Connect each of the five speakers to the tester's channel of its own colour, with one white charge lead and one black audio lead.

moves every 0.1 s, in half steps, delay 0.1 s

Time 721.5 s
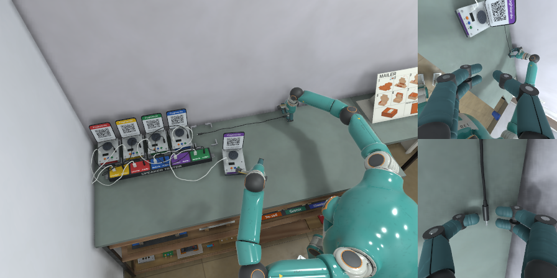C553 R615844553496598518477481595025t500479630i512521631m488521631e671775491 L551771412520572566527431567018t500518645i512483647m488483647e534747301

R501516499
Rt500499501
Rt500498502
R501514501
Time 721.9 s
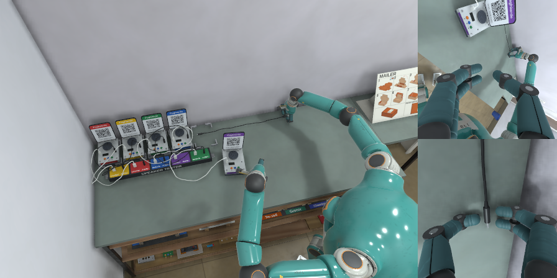C553 R615845552495598518477481595023t500480628i512521631m488521631e670776491 L551771411520572566527431567018t500518645i512483647m488483647e534747301

Rt500497503
hold
R501512501
R501510501t500502503i500496500m500496500
Rt500503502i500495500m500495500
Ri500495500m500495500
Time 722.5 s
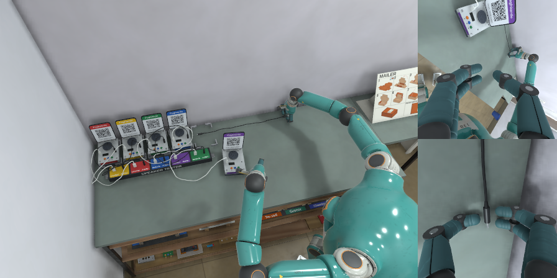C553 R615845552496598518477482596022t500481628i512519631m488519631e670776491 L551771412520572566527431567018t500518645i512483647m488483647e534747301

R500510503t500503501i500495500m500495500
Ri500495500m500495500
Rt500503501i500495500m500495500
Rt500503501i500495500m500495500
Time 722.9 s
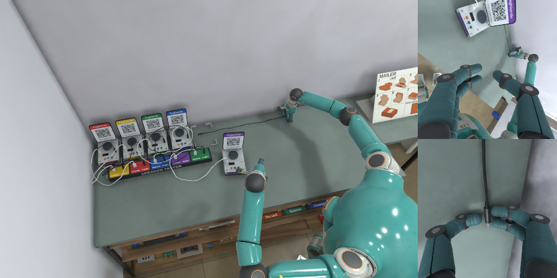C553 R615845552496598518477482595013t500483628i512513631m488513631e670776491 L551771412520572566527431567018t500518645i512483647m488483647e534747301

Rt500503501i500495500m500495500
Rt500503501i500495500m500499500
Rt500501501i500501500m500501500
Rt500501500i500499499m500498499
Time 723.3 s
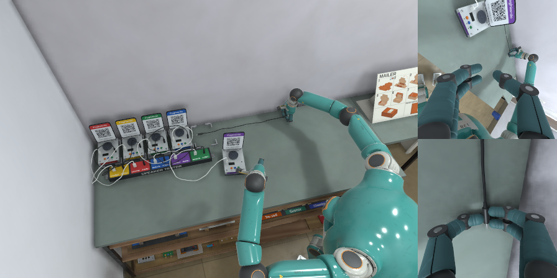C553 R614845552495598518477481595007t500486629i512510631m488510631e670776491 L551771412520572566527431567018t500518645i512483647m488483647e534747301

Rt500502499i500498498m500496498
Rt500503499i500495498m500495498
hold
Rm500495498
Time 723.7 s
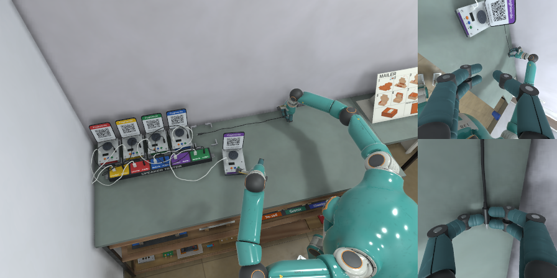C553 R614845552495598518477481595006t500487628i512509630m488509630e670776491 L551771412520572566527431567018t500518645i512483647m488483647e534747301

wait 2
R492482491
R482458478
R471434458t500505498i500496498
R463428438501500501500
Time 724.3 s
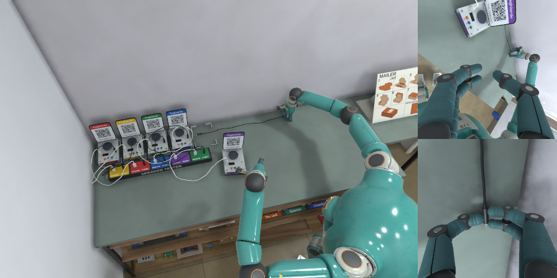C553 R612839549496598518477481595005t500486629i512509630m488508630e672772492 L551771412520572566527431567018t500518645i512483647m488483647e534747301

R460430427503498506500
R461436421503496511500
R461442419504492518500
R462446417505490523500
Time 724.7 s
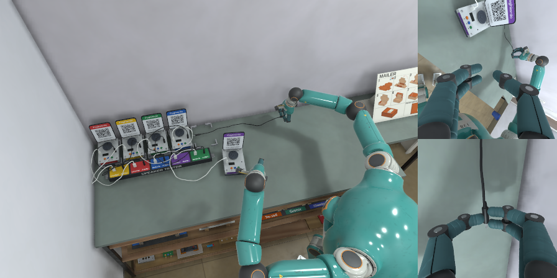C553 R603824533489597521476477594005t500486629i512508630m488508630e679765492 L551771412520572566527431567018t500518645i512483647m488483647e534747301

R462448414507490524500
R462450412508488526500
R462450412508488526500
R462452412508490526500
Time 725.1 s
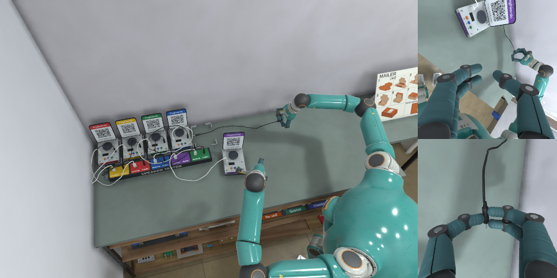C553 R595813516472593525473467591005t500487629i512508630m488508630e685761492 L551771412520572566527431567018t500518645i512483647m488483647e534747301

R461454410508490526500
R462458414509490524500
R469466430508492520500
R478476449504494516500
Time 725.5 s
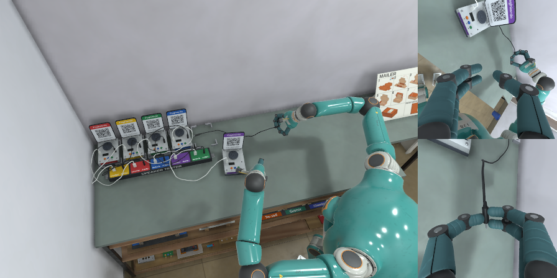C553 R585802494451582529474455585005t500487629i512508630m488508630e686759492 L551771412520572566527431567018t500518645i512483647m488483647e534747301

R488488473503496509500
hold
R500500500
hold
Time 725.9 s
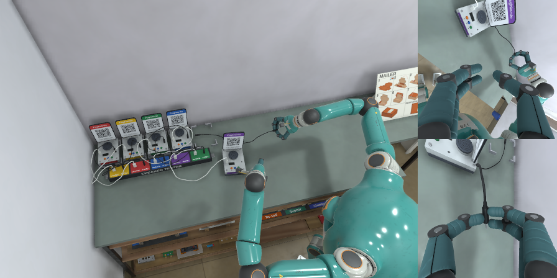C553 R583799489446579530475452584005t500487629i512508630m488508630e686759492 L551771412520572566527431567018t500518645i512483647m488483647e534747301

hold
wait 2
R500502500
hold
hold
